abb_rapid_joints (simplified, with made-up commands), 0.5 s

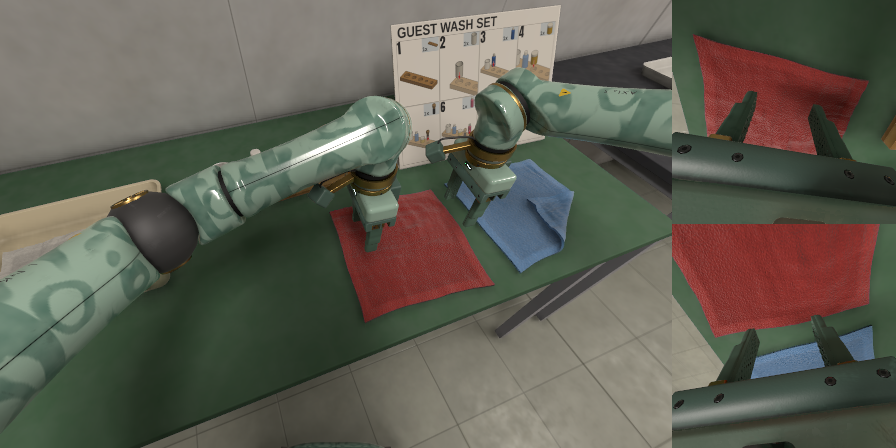R joints 100 41 -106 89 -115 89 -84, 538 -237 895, 0 0 -100, 96 27 0, 60. L joints 73 -2 -69 76 105 -129 41, 482 -51 895, 0 1 -100, 96 27 0, 60. Torso joints 302. Base. Head 0 52. Camera 156 0 1331, 62 0 -79, 0 -100 0
T_ROB_R: MoveAbsJ [99.7,40.6,-106.0,88.5,-114.8,89.0,-84.1], v10, fine, tool0;
T_ROB_R: g_MoveTo 60.2;
T_ROB_L: MoveAbsJ [72.7,-1.7,-69.1,76.1,105.1,-129.1,41.5], v10, fine, tool0;
T_ROB_L: g_MoveTo 59.5;
Set_torso [302.3];
Set_base [0.0,0.0,0.0];
Set_head [0.0,52.0];

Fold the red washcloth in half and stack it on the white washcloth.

T_ROB_R: MoveAbsJ [98.2,40.3,-106.1,87.7,-115.2,87.6,-83.8], v30, fine, tool0;
T_ROB_L: MoveAbsJ [70.9,-1.9,-68.6,74.9,102.1,-127.3,38.5], v30, fine, tool0;
Set_base [-0.1,-0.1,0.0];
Set_head [-0.1,52.0];
